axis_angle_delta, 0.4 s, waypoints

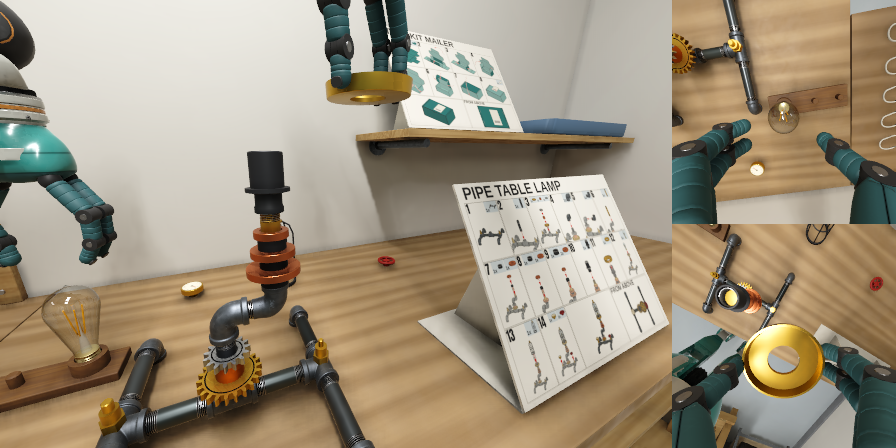R 489 -59 381, 1 -1 -100, 79 -61 1, 80, tips 0 -50 146, 12 47 146, -12 47 146. L 518 324 193, 0 0 -100, -12 99 0, 71, tips 0 45 146, 12 -44 147, -12 -43 147. Base. Head -4 16. Camera 202 -7 312, 96 -7 -28, -7 -100 0

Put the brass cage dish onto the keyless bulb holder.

right position: -4.9 8.6 0.0; rotation: -0.05 -0.02 -1.00 27.2; gripper: 6.5; thumb: 0.0 1.8 -0.1; index: 0.0 -1.6 -0.1; middle: 0.0 -1.6 -0.1
left position: 0.0 0.0 0.0; gripper: 7.2; thumb: 0.0 0.0 0.0; index: 0.0 0.0 0.0; middle: 0.0 0.0 0.0
base: 0.0 0.0 0.0
